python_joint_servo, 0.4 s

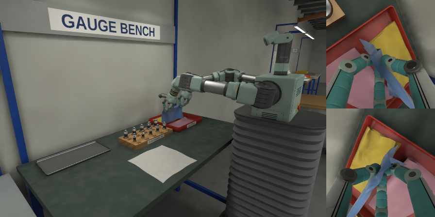R joints 97 14 -106 64 -122 73 36, 727 -94 981, 48 0 -88, -88 0 -48, 5, tips 0 -8 146, 8 7 147, -9 8 147. L joints 98 16 -107 66 -121 72 36, 725 101 981, 48 -1 -88, 88 0 48, 5, tips 0 9 147, 9 -7 147, -8 -7 147. Torso joints 374. Base. Camera -192 1156 1372, 64 -72 -26, -75 -67 0
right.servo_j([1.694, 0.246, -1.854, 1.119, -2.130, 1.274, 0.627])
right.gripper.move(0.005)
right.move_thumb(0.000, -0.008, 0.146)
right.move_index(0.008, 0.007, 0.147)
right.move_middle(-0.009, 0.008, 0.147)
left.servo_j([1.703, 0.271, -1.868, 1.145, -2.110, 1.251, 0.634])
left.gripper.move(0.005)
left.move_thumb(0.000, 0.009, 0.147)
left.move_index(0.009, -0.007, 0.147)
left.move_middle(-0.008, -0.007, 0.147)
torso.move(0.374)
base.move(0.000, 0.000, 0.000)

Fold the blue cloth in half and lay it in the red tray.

right.servo_j([1.813, 0.312, -1.862, 1.316, -2.032, 1.437, 0.623])
right.gripper.move(0.000)
right.move_thumb(0.000, -0.003, 0.144)
right.move_index(0.009, 0.005, 0.146)
right.move_middle(-0.008, 0.004, 0.147)
left.servo_j([1.820, 0.334, -1.870, 1.333, -2.018, 1.430, 0.617])
left.gripper.move(0.000)
left.move_thumb(0.000, 0.003, 0.144)
left.move_index(0.009, -0.005, 0.147)
left.move_middle(-0.008, -0.005, 0.147)
